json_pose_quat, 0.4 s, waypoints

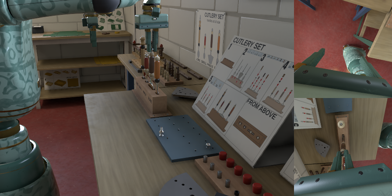R 571 -88 218, 1 1 -100, -99 -15 -1, 11. L 387 317 190, 0 0 -100, 0 -100 0, 110. Base. Camera 295 -1134 402, 22 92 -33, 97 -24 -1
{"right": {"position": [0.571, -0.088, 0.218], "rotation": [0.004, -0.757, 0.653, -0.001], "gripper": 0.011}, "left": {"position": [0.387, 0.317, 0.190], "rotation": [0.000, 1.000, 0.001, 0.000], "gripper": 0.110}, "base": [0.000, 0.000, 0.000]}

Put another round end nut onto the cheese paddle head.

{"right": {"position": [0.571, -0.088, 0.216], "rotation": [0.000, -0.425, 0.905, 0.003], "gripper": 0.000}}
